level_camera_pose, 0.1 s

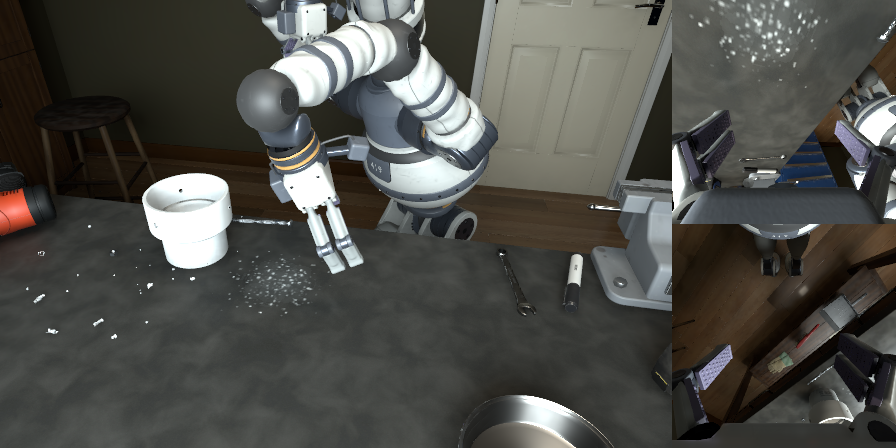R -58 272 919, 0 100 0, 55 0 -84, 120. L 6 383 571, 36 91 21, -14 -17 98, 120. Camera 460, 0 54 84, 100 0 0
R486568480500600500555500416120 L502596393536591521486483598120

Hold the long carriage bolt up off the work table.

R486568480500600500555500417120 L491596396533593515498484599120
